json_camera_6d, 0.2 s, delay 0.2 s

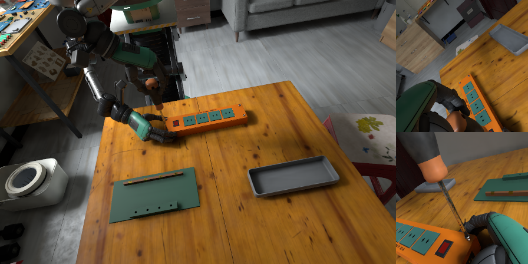R -103 -17 725, 83 6 55, 36 69 -62, 68, tips 16 6 124, 24 90 125, 7 89 125, -10 43 56, -22 42 51. L -123 -115 557, 13 60 79, -98 21 0, 24, tips 14 -27 124, 23 -65 125, 6 -67 126, -10 -43 56, -21 -38 54. Base. Camera 1237, -10 -64 -77
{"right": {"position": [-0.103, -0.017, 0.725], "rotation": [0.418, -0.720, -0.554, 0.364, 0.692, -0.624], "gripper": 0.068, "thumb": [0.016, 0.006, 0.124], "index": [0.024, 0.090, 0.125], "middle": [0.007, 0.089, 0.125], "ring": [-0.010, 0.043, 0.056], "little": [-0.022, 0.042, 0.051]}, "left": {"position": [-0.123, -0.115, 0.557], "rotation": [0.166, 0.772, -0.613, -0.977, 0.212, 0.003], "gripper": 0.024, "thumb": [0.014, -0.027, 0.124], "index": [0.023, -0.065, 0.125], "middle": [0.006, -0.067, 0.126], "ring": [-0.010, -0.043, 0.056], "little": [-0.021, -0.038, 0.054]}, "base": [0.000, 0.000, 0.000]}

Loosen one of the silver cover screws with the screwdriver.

{"right": {"position": [-0.103, -0.018, 0.725], "rotation": [0.418, -0.720, -0.554, 0.367, 0.691, -0.622], "gripper": 0.053, "thumb": [0.018, 0.036, 0.121], "index": [0.023, 0.075, 0.125], "middle": [0.006, 0.073, 0.123], "ring": [-0.010, 0.042, 0.056], "little": [-0.021, 0.041, 0.051]}, "left": {"position": [-0.124, -0.121, 0.551], "rotation": [0.257, 0.751, -0.608, -0.958, 0.283, -0.055], "gripper": 0.009, "thumb": [0.017, -0.054, 0.115], "index": [0.022, -0.054, 0.121], "middle": [0.006, -0.052, 0.120], "ring": [-0.011, -0.043, 0.055], "little": [-0.020, -0.038, 0.054]}, "base": [0.000, 0.000, 0.000]}
